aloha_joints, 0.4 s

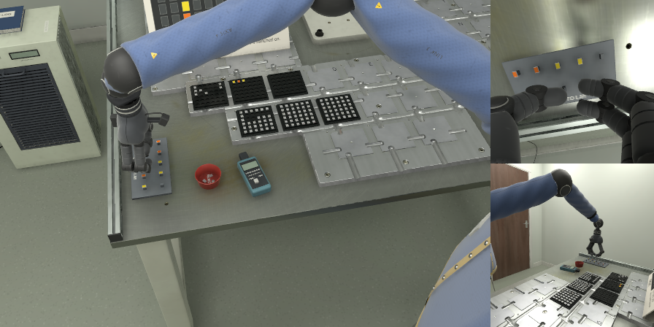R joints 119 -6 -129 65 -63 43 41, 906 132 58, -1 0 -100, -50 87 0, 12, tips 0 -18 159, 15 17 160, -15 17 160. Torso joints 508. Base. Camera 195 644 1046, 39 -50 -77, -82 -58 -3
[2.074, -0.097, -2.252, 1.138, -1.108, 0.752, 0.714, 0.08, 0.000, -0.018, 0.159, 0.015, 0.017, 0.160, -0.015, 0.017, 0.160, 0.508, 0.000, 0.000, 0.000]

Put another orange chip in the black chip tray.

[2.038, -0.129, -2.241, 1.108, -1.097, 0.731, 0.725, 0.08, 0.000, -0.018, 0.159, 0.015, 0.017, 0.160, -0.015, 0.017, 0.160, 0.508, 0.000, 0.000, -0.001]
